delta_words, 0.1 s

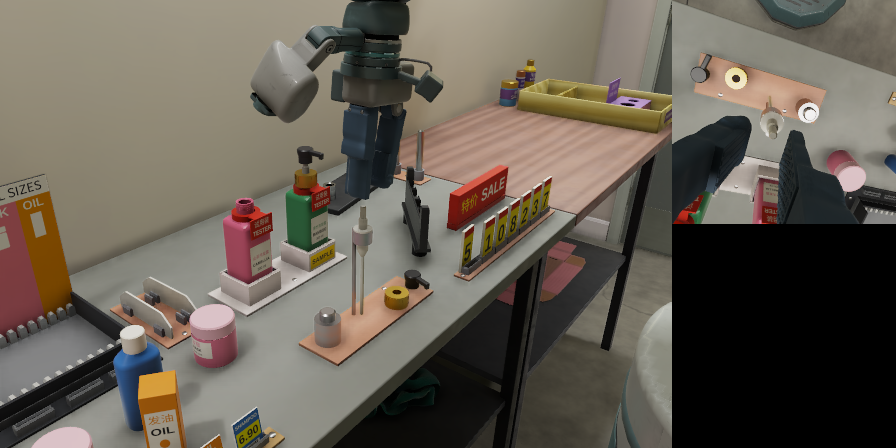R 28 271 677, -7 99 -7, -64 -10 -76, 27. Camera 474, 0 43 90, 100 1 0

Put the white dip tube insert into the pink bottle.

R down 7
